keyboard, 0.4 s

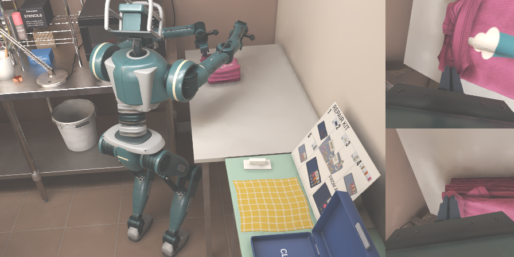R 177 1063 2123, -16 87 47, 15 49 -86, 3. L 18 1063 2093, 12 91 40, 15 39 -91, 4. Base. Camera 1973, -3 61 79, 100 5 0

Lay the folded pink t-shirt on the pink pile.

R> d4 r13 s1 i1 l1 z3 L> a4 r13 s1
